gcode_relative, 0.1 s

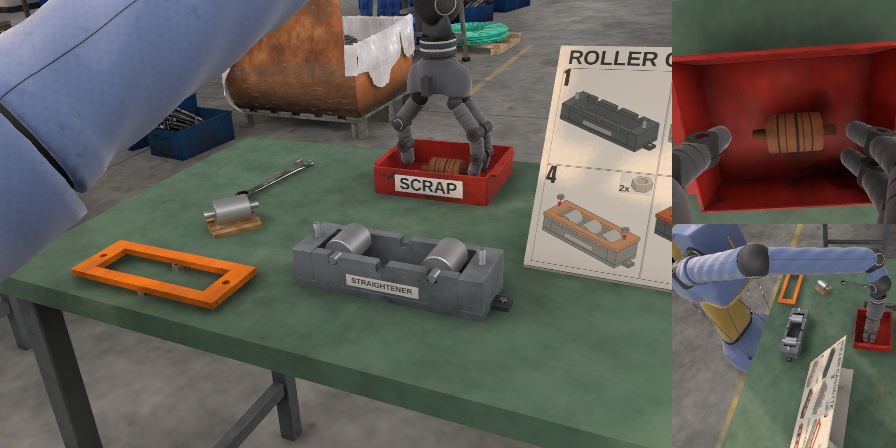R 973 -43 899, 0 0 -100, 15 -99 0, 114, tips 0 -65 177, 15 72 178, -15 71 178. Base. Camera 63 -713 1306, 63 65 -42, 69 -72 -8

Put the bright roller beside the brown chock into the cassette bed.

G91 G1 X0.0 Y-0.1 Z14.5 A0.0 B0.0 C0.0 S109.9
M100 (index) 0.0 -2.1 -0.4
M100 (middle) 0.0 -1.9 -0.5
